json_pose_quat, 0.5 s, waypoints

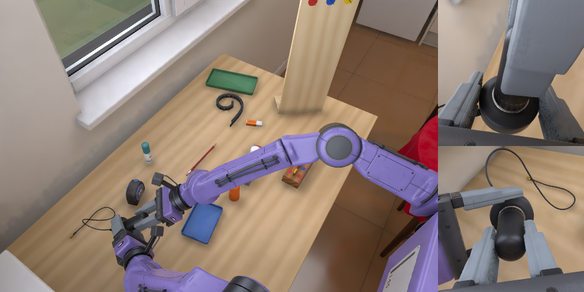R 715 97 132, 59 60 -54, 67 -74 -10, 32. L 750 128 102, 81 -45 -37, -51 -25 -82, 64. Base. Camera 310 335 970, 35 -53 -78, -83 -56 1
{"right": {"position": [0.715, 0.097, 0.132], "rotation": [0.212, -0.826, -0.293, -0.433], "gripper": 0.032}, "left": {"position": [0.750, 0.128, 0.102], "rotation": [0.162, -0.580, 0.592, -0.536], "gripper": 0.064}, "base": [0.000, 0.000, 0.000]}

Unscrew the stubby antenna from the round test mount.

{"right": {"position": [0.715, 0.098, 0.132], "rotation": [0.212, -0.826, -0.293, -0.432], "gripper": 0.022}, "left": {"rotation": [0.165, -0.578, 0.593, -0.536], "gripper": 0.054}}
